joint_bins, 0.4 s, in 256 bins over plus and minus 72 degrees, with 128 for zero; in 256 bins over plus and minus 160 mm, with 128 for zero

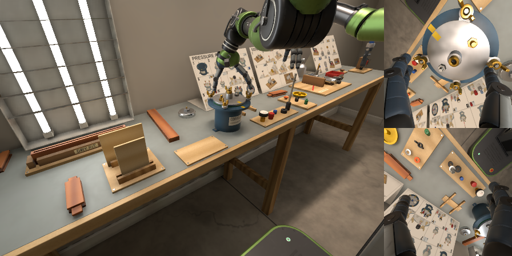R joints 11 -6 114 -20 -72 -149, 462 -336 242, 0 0 -100, -74 67 0, 126, tips 0 -80 142, 12 79 144, -12 79 144. L joints -32 14 81 -27 -86 -109, 499 -13 179, -16 -13 -98, 75 62 -21, 126, tips 0 78 144, 12 -74 147, -12 -74 146. Torso joints 835. Base. Camera -44 535 428, 73 -46 -50, -55 -83 -4

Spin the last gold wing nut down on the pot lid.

128 128 128 128 128 128 255 128 128 128 128 128 128 128 128 128 128 127 130 128 127 127 255 128 127 129 128 128 128 128 128 128 128 128 128 128
